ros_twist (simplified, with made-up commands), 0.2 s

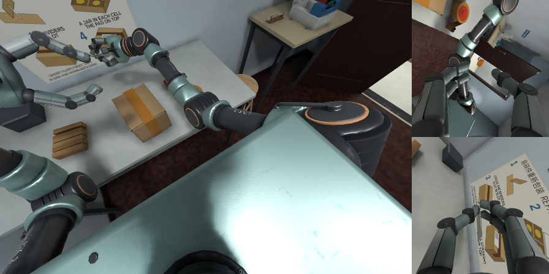R 792 39 240, 63 73 -25, 47 -12 87, 0, tips 0 -8 145, 12 6 145, -12 7 147. L 432 41 396, 10 -90 -43, 47 -34 82, 40, tips 0 29 146, 12 -28 147, -12 -28 147. Base. Camera 106 -33 589, 36 -24 -90, -54 -84 0

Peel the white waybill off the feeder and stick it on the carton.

right_twist: {linear: {x: -0.179, y: -0.063, z: -0.017}, angular: {x: 0.21, y: 0.11, z: 0.22}}
right_gripper: {position: 0.000}
right_thumb: {thumb_x: 0.000, thumb_y: 0.000, thumb_z: 0.000}
right_index: {index_x: 0.000, index_y: 0.000, index_z: 0.000}
right_middle: {middle_x: 0.000, middle_y: 0.000, middle_z: 0.000}
left_twist: {linear: {x: 0.066, y: 0.007, z: -0.069}, angular: {x: -0.13, y: 0.89, z: 0.35}}
left_gripper: {position: 0.029}
left_thumb: {thumb_x: 0.000, thumb_y: -0.013, thumb_z: 0.000}
left_index: {index_x: 0.000, index_y: 0.019, index_z: 0.000}
left_middle: {middle_x: 0.000, middle_y: 0.012, middle_z: 0.000}
cmd_vel: {linear: {x: 0.000, y: 0.000}, angular: {z: 0.00}}
